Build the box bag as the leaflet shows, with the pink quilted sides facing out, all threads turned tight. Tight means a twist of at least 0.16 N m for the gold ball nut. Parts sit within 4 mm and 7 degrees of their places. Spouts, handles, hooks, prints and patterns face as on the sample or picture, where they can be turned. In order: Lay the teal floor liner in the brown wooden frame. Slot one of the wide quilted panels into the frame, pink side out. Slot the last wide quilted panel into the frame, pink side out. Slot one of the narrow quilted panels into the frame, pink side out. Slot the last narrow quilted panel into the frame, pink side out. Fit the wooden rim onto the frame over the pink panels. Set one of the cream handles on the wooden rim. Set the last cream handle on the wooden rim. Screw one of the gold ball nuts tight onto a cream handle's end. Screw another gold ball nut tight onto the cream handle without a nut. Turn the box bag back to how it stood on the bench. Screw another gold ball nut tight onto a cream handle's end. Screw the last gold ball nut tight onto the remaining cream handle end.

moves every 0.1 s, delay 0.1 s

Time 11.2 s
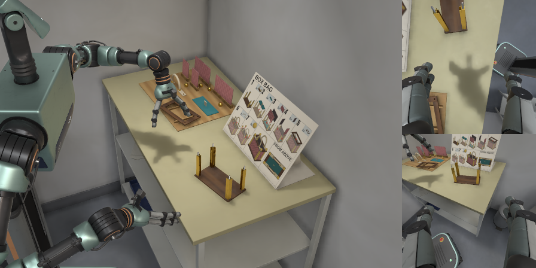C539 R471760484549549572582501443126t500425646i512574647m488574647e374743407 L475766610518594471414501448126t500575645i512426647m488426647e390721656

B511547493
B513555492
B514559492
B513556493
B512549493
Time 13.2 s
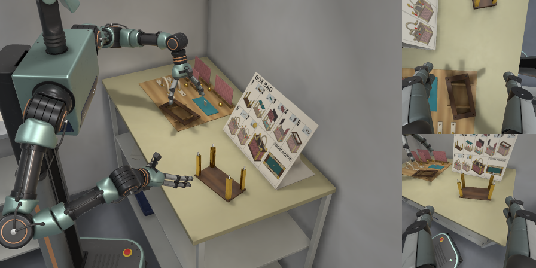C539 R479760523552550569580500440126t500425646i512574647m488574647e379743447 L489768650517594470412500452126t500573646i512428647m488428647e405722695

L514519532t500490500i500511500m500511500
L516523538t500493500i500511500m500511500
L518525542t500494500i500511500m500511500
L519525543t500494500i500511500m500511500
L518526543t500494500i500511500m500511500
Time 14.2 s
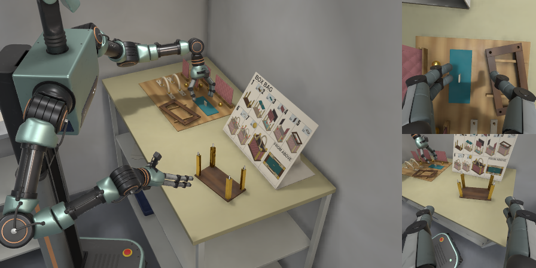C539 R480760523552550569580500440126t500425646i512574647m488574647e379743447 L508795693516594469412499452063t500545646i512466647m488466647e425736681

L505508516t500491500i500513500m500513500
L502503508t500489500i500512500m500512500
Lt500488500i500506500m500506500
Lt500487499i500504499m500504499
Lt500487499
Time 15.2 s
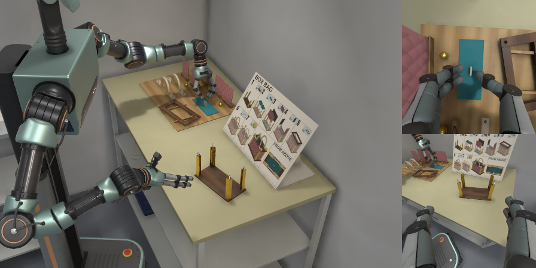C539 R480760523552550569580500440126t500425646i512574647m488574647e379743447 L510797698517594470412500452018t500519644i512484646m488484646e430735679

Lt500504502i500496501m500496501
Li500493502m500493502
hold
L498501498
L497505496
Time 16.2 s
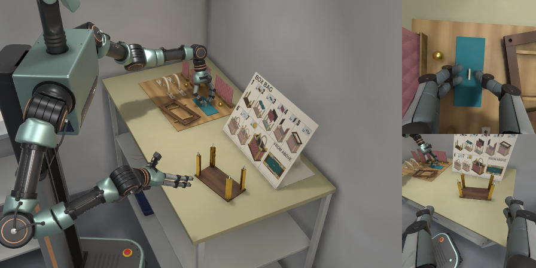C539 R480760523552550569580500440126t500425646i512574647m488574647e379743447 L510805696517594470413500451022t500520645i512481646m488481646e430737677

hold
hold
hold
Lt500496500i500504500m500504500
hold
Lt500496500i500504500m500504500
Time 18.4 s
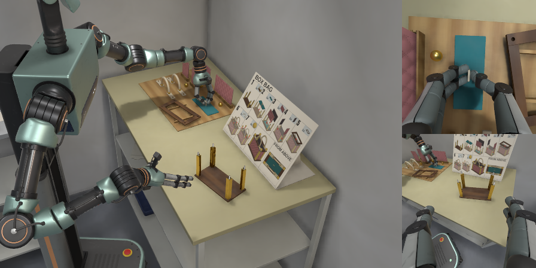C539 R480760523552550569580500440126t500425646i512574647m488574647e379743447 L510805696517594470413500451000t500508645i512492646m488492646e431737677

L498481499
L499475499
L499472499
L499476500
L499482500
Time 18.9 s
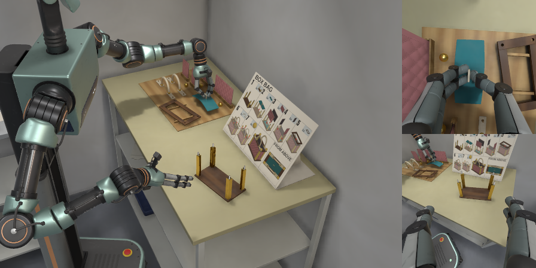C539 R480760523552550569580500440126t500425646i512574647m488574647e379743447 L510794696517594471413500451000t500508645i512492646m488492646e428735680

L499489499
hold
hold
L499499500
hold
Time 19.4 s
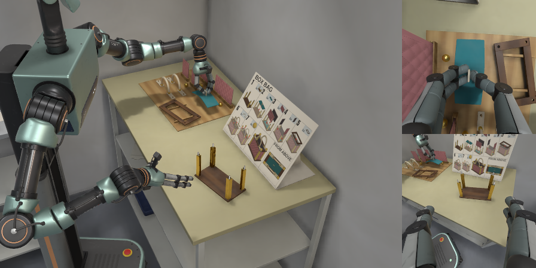C539 R480760523552550569580500440126t500425646i512574647m488574647e379743447 L510791696517594470413500451000t500508645i512492646m488492646e427734682

L498498496
L497496490
L495492481501498500500
L492489469501497501500
L489486458501496501500
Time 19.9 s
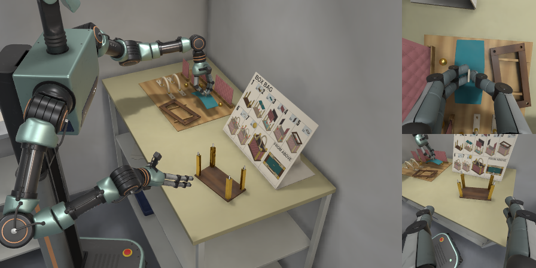C539 R480760523552550569580500440126t500425646i512574647m488574647e379743447 L508788688517594472414500449000t500508645i512492646m488492646e421735683

L488484453501495501500
L489483449500494501500
L492483447500493500500
L496484446500491500500
L502486447500490500500
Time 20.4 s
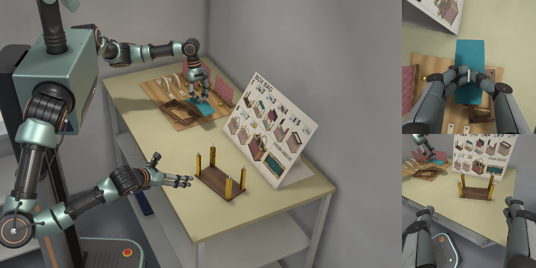C539 R480760523552550569580500440126t500425646i512574647m488574647e379743447 L504780662519595476421500439000t500508645i512492646m488492646e414740682

L509486448500490500500
L516487449500489500500
L523488451500489499500
L527489453500490498500
L528489455501491498500
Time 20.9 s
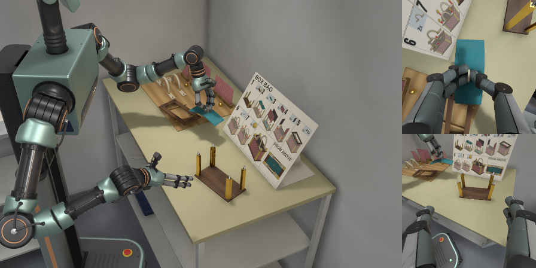C539 R480760523552550569580500440126t500425646i512574647m488574647e379743447 L512774637524595480433501426000t500508645i512492646m488492646e425753661

L528488456501491498500
L525487456500492499500
L523486453500493499500
L518486454500494499500
L512485456500494499500
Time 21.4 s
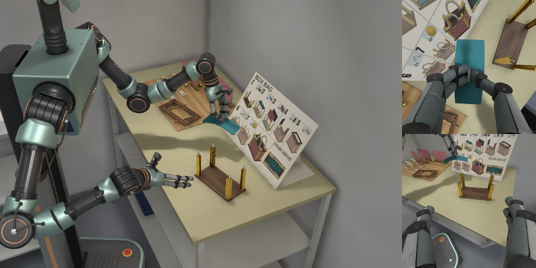C539 R480760523552550569580500440126t500425646i512574647m488574647e379743447 L526768613529594484445503416000t500508645i512492646m488492646e441755627

L506487465500496499500
L503491478500498499500
L501495488
L500498497500499500500
L499499501
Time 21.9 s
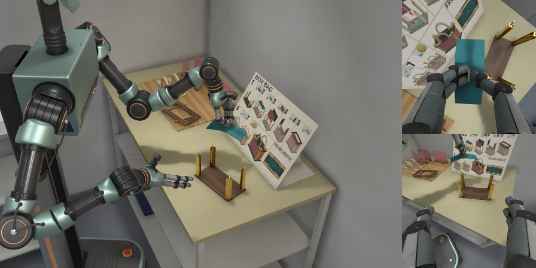C539 R480760522552550569580500440126t500425646i512574647m488574647e379743447 L530763599530594486450503413000t500508645i512492646m488492646e445751609

hold
hold
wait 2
L499500502
hold
hold
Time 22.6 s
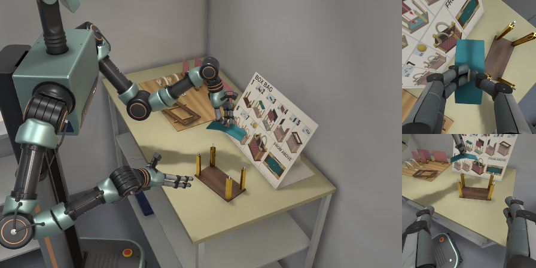C539 R480760522552550569580500440126t500425646i512574647m488574647e379743447 L530763599530594486450503413000t500508645i512492646m488492646e445751609

hold
B499501496
B495505483
B491510466
B487514450
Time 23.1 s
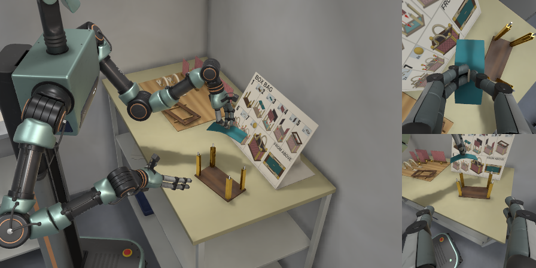C539 R478760520554550568578501437126t500425646i512574647m488574647e376743447 L530764595530594485447503415000t500508645i512492646m488492646e445751608

B484517441
B483518436
B484518438
B486515445
B489511458
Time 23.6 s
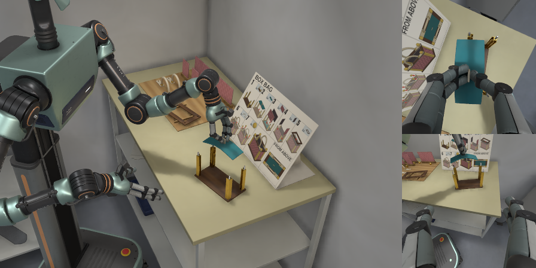C539 R457759510568550554562500422126t500425646i512574647m488574647e344742460 L525763571526594479430503429000t500508645i512492646m488492646e445751603

B494506477
hold
hold
hold
hold
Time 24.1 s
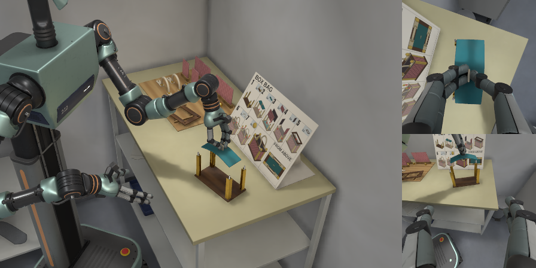C539 R452760507571550550557501418126t500425646i512574647m488574647e333743467 L523764564525594477426503433000t500508645i512492646m488492646e446751600

L497498502
hold
hold
hold
hold
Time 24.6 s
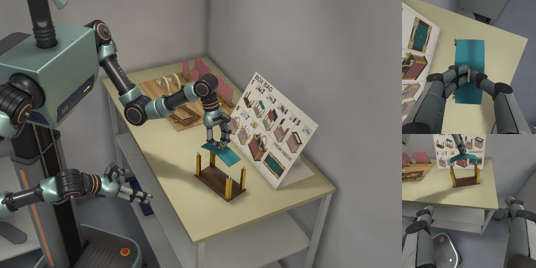C539 R452760507571550550557500418126t500425646i512574647m488574647e333742466 L523764565525594477426503433000t500508645i512492646m488492646e445751600

hold
L500504502
L500510502500501500500
L501521502
L501529502
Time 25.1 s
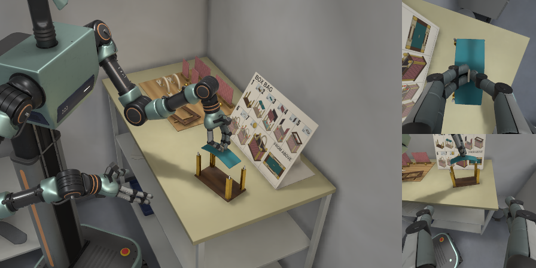C539 R452760507571550550557500418126t500425646i512574647m488574647e333743466 L523767565524594477425503434000t500508645i512492646m488492646e445752601

L500534501
L499535501
L499535501
L499536501
L499534501
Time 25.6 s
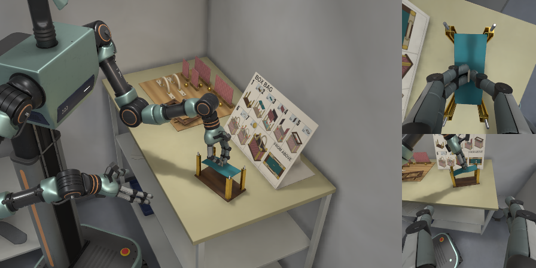C539 R452760507571550550557500418126t500425646i512574647m488574647e333743466 L524786565524594477425503434000t500508645i512492646m488492646e440756604

L499532501
L499523501
L499515501
L500506501
hold
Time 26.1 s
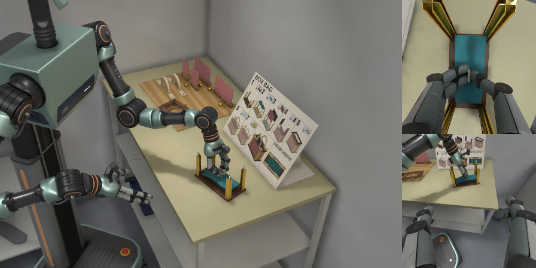C539 R452760507571550550557500418126t500425646i512574647m488574647e333743466 L524799565524594477425503434000t500508645i512492646m488492646e436758606

hold
hold
hold
hold
hold
hold
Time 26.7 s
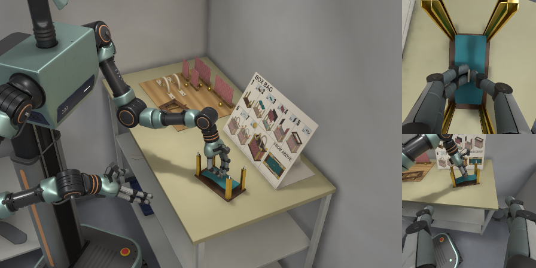C539 R452760507571550550557500418126t500425646i512574647m488574647e333743466 L524799565524594477425503434000t500508645i512492646m488492646e436758606

L499502501501501501500
L500505501503501502500
L500508502505500503500
L499509502505500503500
L499510502
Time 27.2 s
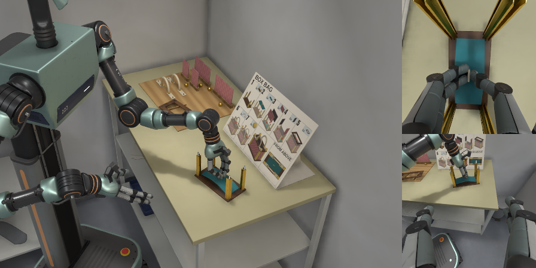C539 R452760507571550550557500418126t500425646i512574647m488574647e333743466 L524802565521596482425504434000t500508645i512492646m488492646e438757605

L499509501
L500505501
hold
hold
hold
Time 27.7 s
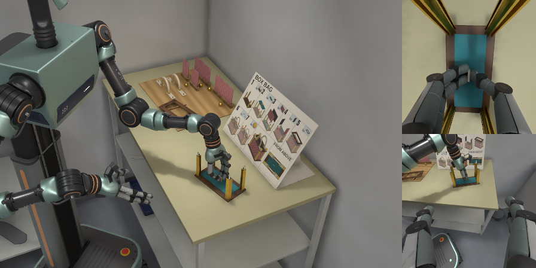C539 R452760507571550550557500418126t500425646i512574647m488574647e333743466 L524805565520597483425504435000t500508645i512492646m488492646e439757605

hold
Lt500495498i500506498m500505498
L499500501t500498499i500502499m500502499
Lt500501500i500499500m500499500
Lt500502500i500498500m500498500
Lt500503500i500496500m500497500
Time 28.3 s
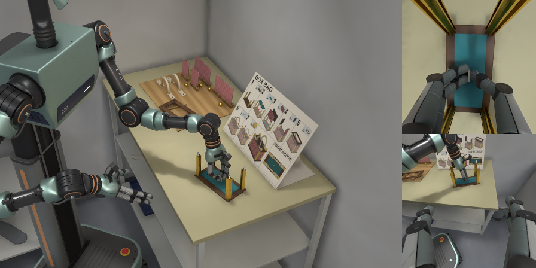C539 R452760507571550550557500418126t500425646i512574647m488574647e333743466 L524805565520597483425505434001t500509645i512491646m488492646e439757605

Lt500504500i500495500m500496500
Lt500508500i500492500m500492500
hold
hold
hold
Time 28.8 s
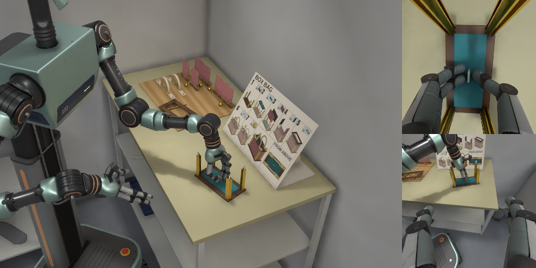C539 R452760507571550550557500418126t500425646i512574647m488574647e333743466 L524805565520597483425504434017t500518645i512483646m488484646e438757605

L500498501
L500494501
L499487501
L499477501
L500467501
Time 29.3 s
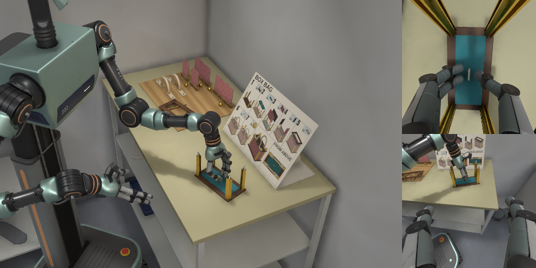C539 R452760507571550550557500418126t500425646i512574647m488574647e333743466 L524800565520597483425504434019t500519645i512482646m488482646e439757604

L500458501
L499454501
L499456501
L499462501
L500473501
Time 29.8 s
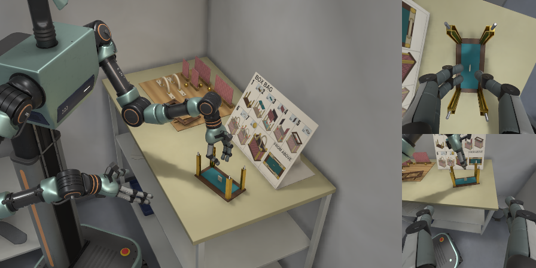C539 R452760507571550550557500418126t500425646i512574647m488574647e333743466 L524778565520596483425505434019t500519645i512482646m488482646e443753601

L499483501
L499492501
hold
hold
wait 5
L501500507501503500500t500501500i500499500m500499500
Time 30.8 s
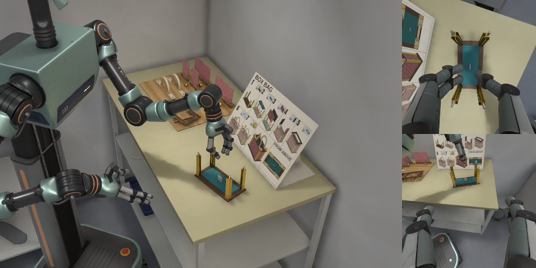C539 R452760507571550550557500418126t500425646i512574647m488574647e333743466 L524774565520597483425504435019t500519645i512482646m488482646e445752600

L502500515501507500500
L505501528502513500500
L507502541502519500500
L509502549503523500500
L509502554503525500500
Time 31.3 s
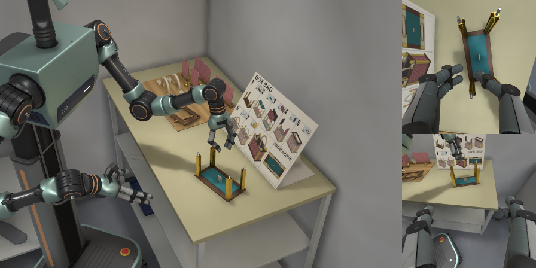C539 R452760507571550550557501418126t500425646i512574647m488574647e333743466 L526775578516597483412507454021t500520645i512481646m488481646e448753610

L507502555503527499500
L505501554503527499500
L503500554503529499500
L500500555502530499500
L497500555502530499500
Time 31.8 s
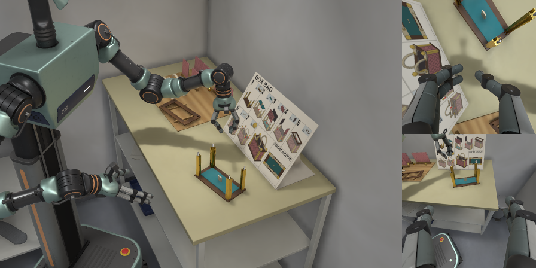C539 R452760507571550550557500418126t500425646i512574647m488574647e333742466 L530776607508598482400509503021t500520645i512481646m488481646e454750637

L494498555502530499500
L492497553502531499500
L490497550502531500500
L488495550502531500500
L487495549502531500500
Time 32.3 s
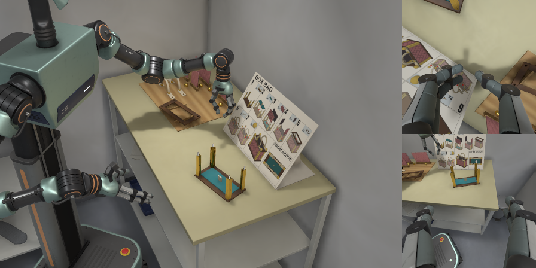C539 R452760508571550550557500418126t500425646i512574647m488574647e333743466 L526775636499599483418509556021t500520645i512481646m488481646e453743662

L487495549502531501500
L487495548502531501500
L489495547503531501500
L490495548503531501500
L491496550503531501500
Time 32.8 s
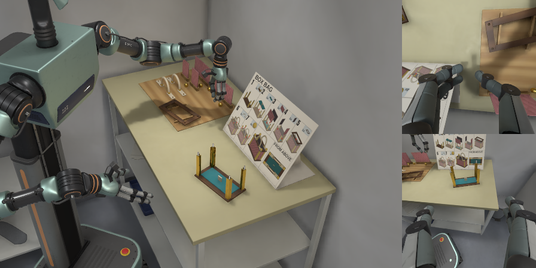C539 R452760508571550550557500418126t500425646i512574647m488574647e333743466 L520773662490599490462506592021t500520645i512481646m488481646e449732678

L491497551503531502500
L492497552504531503500
L494498552505530503500
L495499553505529504500
L494500552506528504500
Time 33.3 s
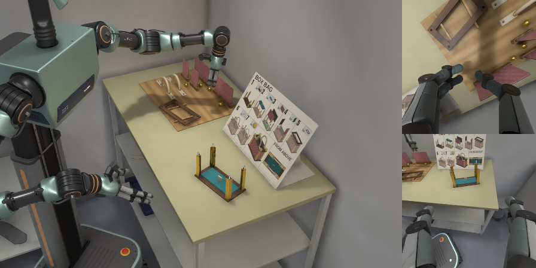C539 R452760508571550550557500418126t500425646i512574647m488574647e333743466 L516773693483598505521499598021t500520645i512481646m488481646e447723687

L494501552507527505500
L494502553508526506500
L494503552508525506500
L493503551509523506500
L492504552511522506500
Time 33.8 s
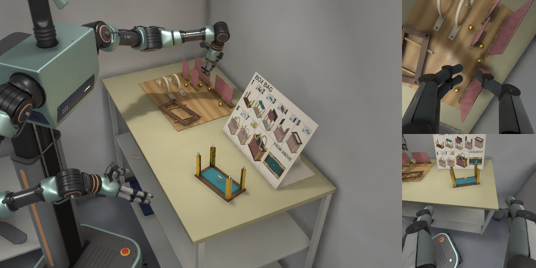C539 R452760508571550550557500418126t500425646i512574647m488574647e333743466 L513774719480595525560492579021t500520645i512481646m488481646e447720688

L492505551512521505500
L491505551513520505500
L490506551514520505500
L490506546514518504500
L491505542513515503500
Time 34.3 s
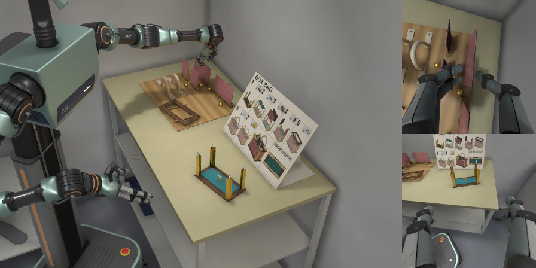C539 R452760508571550550557500418126t500425646i512574647m488574647e333743466 L509778750485583554587485546021t500520645i512481646m488481646e443719691

L493503530509511501500
L495501518506507500500
L497499508
hold
L500499499500500500500
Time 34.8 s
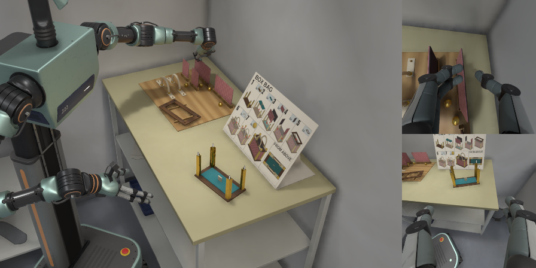C539 R452760508571550550557500418126t500425646i512574647m488574647e333743466 L507779760491577564592482534021t500520645i512481646m488481646e440718694

hold
hold
hold
hold
L498498498
L497498497
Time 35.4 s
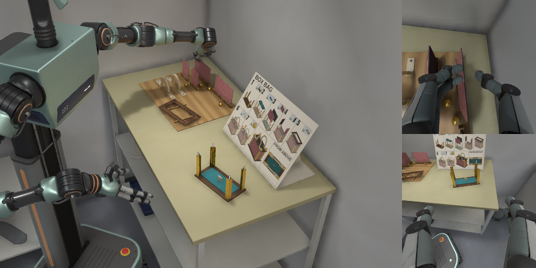C539 R452760508571550550557500418126t500425646i512574647m488574647e333743466 L507779760491577564592482534021t500520645i512481646m488481646e440719693

hold
L499498499
hold
hold
L499504496499501501500
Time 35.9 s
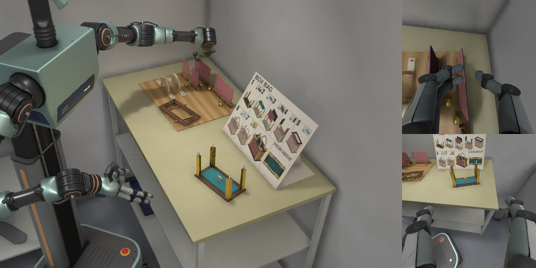C539 R452760508571550550557500418126t500425646i512574647m488574647e333743466 L507779759491577564592482534021t500520645i512481646m488481646e439718694

L499510494498502502500
L499515494
L498517496
L498517498
L498512500500500500500
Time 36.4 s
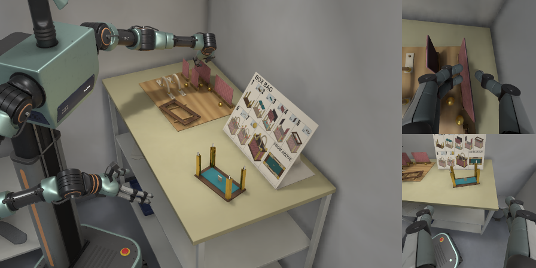C539 R452760508571550550557500418126t500425646i512574647m488574647e333743466 L507786757490578562593485533021t500520645i512481646m488481646e441722691

L498507499
hold
hold
hold
Lt500496500i500504500m500505500
hold
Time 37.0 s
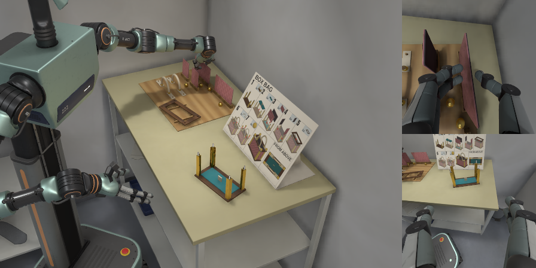C539 R452760508571550550557500418126t500425646i512574647m488574647e333743466 L507789757490578562593485533021t500519645i512481646m488481646e442724689

Lt500496500i500504500
Lt500496500i500505500m500505500
Lt500496500m500505500
Lt500496500i500505500m500505500
Lt500496500i500505500m500505500
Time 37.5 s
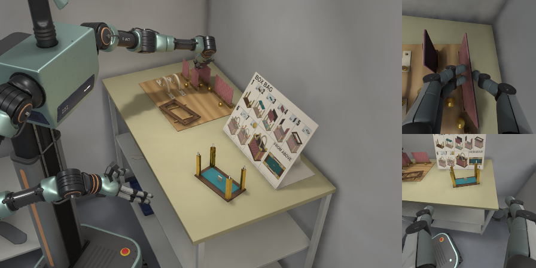C539 R452760508571550550557500418126t500425646i512574647m488574647e333743466 L507789757490578562593485533007t500513645i512488646m488489647e442724689

Lt500496500i500505500m500505500
Lt500496500i500505500m500502500
Lt500499500i500501500
Lt500496498i500503498m500504498
hold
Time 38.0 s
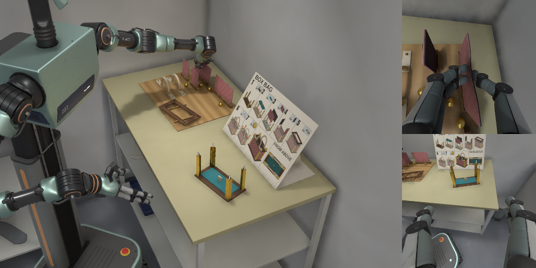C539 R452760508571550550557500418126t500425646i512574647m488574647e333743466 L507789757490578562593485533002t500511646i512491647m488492647e442724689

Lt500495498i500504498m500505498
hold
L499496500
L499491500
L500484500
